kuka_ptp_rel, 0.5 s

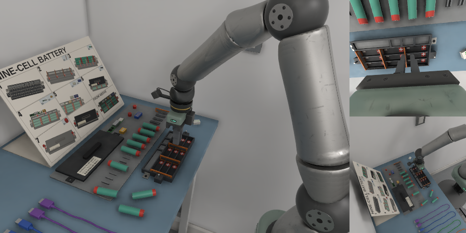R joints 19 22 -10 115 6 44 -33, 440 -209 841, 0 0 -100, 0 -100 0, 13. Torso joints 410. Camera 229 458 1379, 27 -80 -54, -93 -37 8

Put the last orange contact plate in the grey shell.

PTP_REL {A1 5.93, A2 11.98, A3 0.22, A4 -21.95, A5 1.32, A6 10.14, A7 -4.71}
GRIP(15.6)
